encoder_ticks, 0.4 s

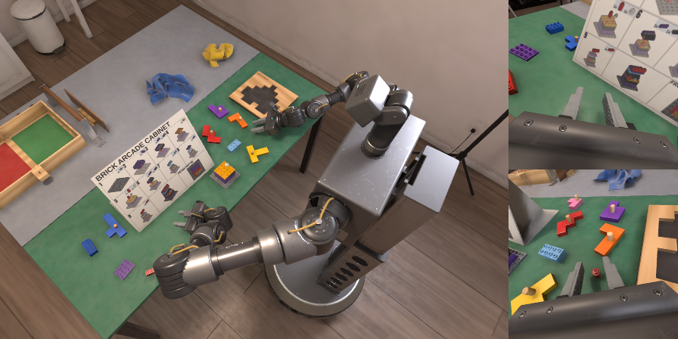R joints 32 48 -70 114 4 -44 -120, 546 -196 42, 77 32 -56, 39 -92 0, 35. L joints 84 51 -137 123 11 -78 -62, 530 354 83, 79 23 -57, 28 -96 0, 37. Torso joints 715. Base. Camera 67 609 1297, 25 -43 -87, -84 -55 3
2411,2592,1247,3343,2089,1544,679,35,2999,2629,493,3443,2173,1165,1340,37,715,0,0,2048

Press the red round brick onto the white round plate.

2395,2578,1240,3312,2117,1563,655,35,2999,2629,494,3443,2173,1165,1340,37,715,0,0,2048
